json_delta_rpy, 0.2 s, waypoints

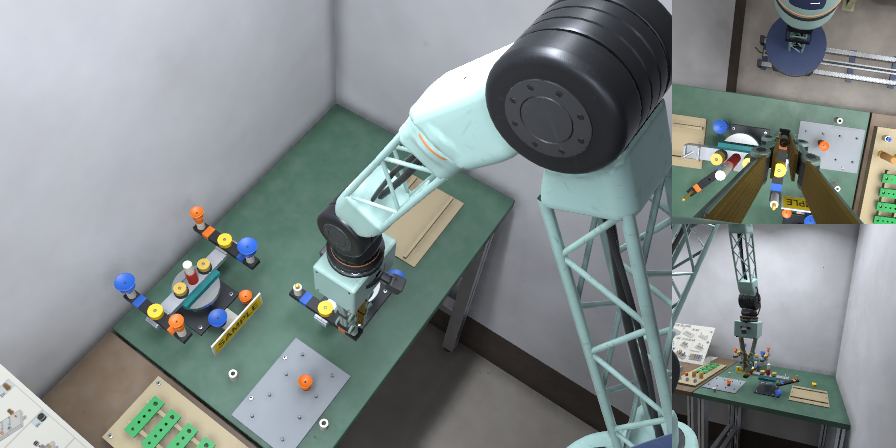R 558 -16 154, 0 0 -100, -1 100 0, 15. Base. Camera 240 432 1312, 34 -43 -84, -80 -60 -1

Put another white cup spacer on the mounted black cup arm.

{"arm": {"position": {"x": -0.5, "y": 0.0, "z": -5.2}, "rotation": {"roll": 0.0, "pitch": -0.4, "yaw": 0.0}, "grip": 0.04}, "base": {"forward": 0.1, "left": 0.1, "turn_left": 0.0}}
